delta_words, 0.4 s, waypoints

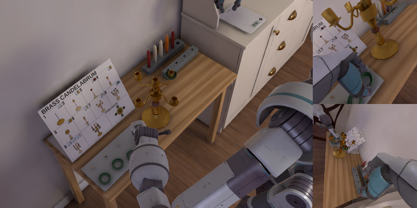R 331 1079 1396, 1 100 -1, -99 1 -14, 37, tips 22 29 153, 30 87 155, 5 87 155. L -78 1450 899, 1 100 3, 44 2 -90, 49, tips 21 -18 154, 30 -87 155, 6 -87 155. Base. Camera 1485, 0 79 61, 100 1 0

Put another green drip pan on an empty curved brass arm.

R right 0t500500500m500500500 L left 110 up 97 away 46 tipnear 1 close 15t501493499i500504499m500503499 B500500500
